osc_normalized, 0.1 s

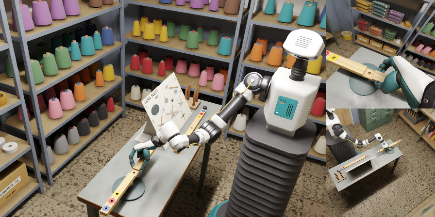R 599 -477 105, 37 6 -93, 15 -99 -1, 26, tips 15 28 124, 24 69 125, 8 69 125, -10 43 56, -22 42 51. Base. Camera 1430 119 1044, -74 -43 -52, -53 84 6

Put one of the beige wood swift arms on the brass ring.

[0.033, -0.039, 0.001, -0.011, 0.003, -0.013, 0.77, 0.000, 0.000, 0.000, 0.000, 0.000, 0.000, 0.000, 0.000, 0.000, 0.000, 0.000, 0.000, 0.000, 0.000, 0.000, 0.000, 0.000, 0.000]
